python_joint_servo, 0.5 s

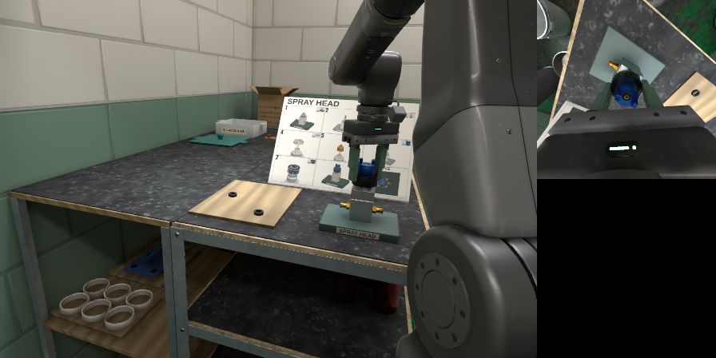R joints 4 30 87 0 63 167, 528 -99 1035, 0 0 -100, -14 99 0, 52. Torso joints 491. Base. Camera -134 236 1237, 94 -16 -30, -16 -99 3
arm.servo_j([0.074, 0.531, 1.510, 0.002, 1.099, 2.922])
arm.gripper.move(0.052)
torso.move(0.491)
base.move(0.000, 0.000, 0.000)

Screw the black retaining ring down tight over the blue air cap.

arm.servo_j([0.075, 0.532, 1.510, 0.002, 1.101, 2.882])
arm.gripper.move(0.065)
